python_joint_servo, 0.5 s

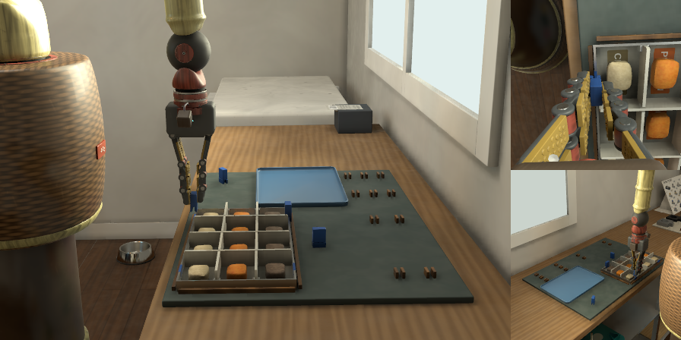R joints 8 19 54 103 -4 4 -96, 396 -49 82, -1 0 -100, 100 4 -1, 12. Torso joints 423. Camera 583 -1283 487, -5 96 -28, 100 5 -2
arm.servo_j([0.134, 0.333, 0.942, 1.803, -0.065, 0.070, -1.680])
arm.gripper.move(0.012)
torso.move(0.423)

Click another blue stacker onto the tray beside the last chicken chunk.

arm.servo_j([0.139, 0.366, 0.944, 1.791, -0.016, 0.043, -1.734])
arm.gripper.move(0.000)
